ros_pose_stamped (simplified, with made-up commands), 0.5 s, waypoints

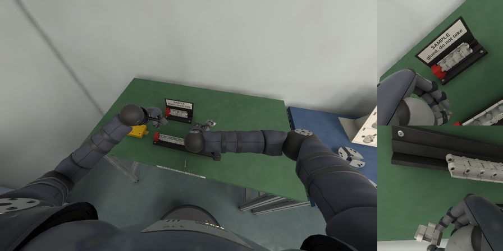R 534 -38 118, 89 -43 -12, 8 41 -91, 11, tips 16 27 124, 16 62 126, 7 45 64, -10 42 58, -22 41 52. L 502 202 114, 2 2 -100, -99 12 -2, 0, tips 15 -40 125, 24 -57 126, 6 -53 126, -10 -41 61, -21 -40 55. Base. Head 7 54. Camera 123 9 651, 59 7 -81, 12 -99 0
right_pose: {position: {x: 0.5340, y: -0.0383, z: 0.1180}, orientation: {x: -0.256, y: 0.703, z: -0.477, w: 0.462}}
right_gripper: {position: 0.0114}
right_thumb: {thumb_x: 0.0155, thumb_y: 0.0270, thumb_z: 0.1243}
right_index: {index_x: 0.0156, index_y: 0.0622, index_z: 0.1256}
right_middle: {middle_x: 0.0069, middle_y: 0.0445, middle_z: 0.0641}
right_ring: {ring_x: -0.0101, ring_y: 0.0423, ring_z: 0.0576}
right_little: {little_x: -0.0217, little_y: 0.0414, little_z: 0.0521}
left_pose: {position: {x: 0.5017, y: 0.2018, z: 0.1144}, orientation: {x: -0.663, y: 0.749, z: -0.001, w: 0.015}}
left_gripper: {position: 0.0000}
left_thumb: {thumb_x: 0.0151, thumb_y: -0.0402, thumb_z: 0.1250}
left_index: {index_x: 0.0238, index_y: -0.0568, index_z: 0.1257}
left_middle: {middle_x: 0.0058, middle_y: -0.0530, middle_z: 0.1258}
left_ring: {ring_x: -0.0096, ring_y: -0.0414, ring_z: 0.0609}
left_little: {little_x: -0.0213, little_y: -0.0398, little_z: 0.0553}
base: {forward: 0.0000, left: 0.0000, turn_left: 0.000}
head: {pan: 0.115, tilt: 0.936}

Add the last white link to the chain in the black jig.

right_pose: {position: {x: 0.4855, y: -0.0486, z: 0.1129}, orientation: {x: -0.067, y: 0.768, z: -0.285, w: 0.569}}
right_gripper: {position: 0.0000}
right_thumb: {thumb_x: 0.0164, thumb_y: 0.0386, thumb_z: 0.1213}
right_index: {index_x: 0.0172, index_y: 0.0503, index_z: 0.1217}
right_middle: {middle_x: 0.0068, middle_y: 0.0446, middle_z: 0.0629}
right_ring: {ring_x: -0.0101, ring_y: 0.0429, ring_z: 0.0565}
right_little: {little_x: -0.0216, little_y: 0.0420, little_z: 0.0511}
left_pose: {position: {x: 0.4836, y: 0.1245, z: 0.1157}, orientation: {x: -0.663, y: 0.748, z: -0.005, w: 0.012}}
left_thumb: {thumb_x: 0.0160, thumb_y: -0.0447, thumb_z: 0.1238}
left_index: {index_x: 0.0230, index_y: -0.0534, index_z: 0.1247}
left_middle: {middle_x: 0.0057, middle_y: -0.0519, middle_z: 0.1254}
left_ring: {ring_x: -0.0096, ring_y: -0.0416, ring_z: 0.0609}
left_little: {little_x: -0.0209, little_y: -0.0398, little_z: 0.0553}
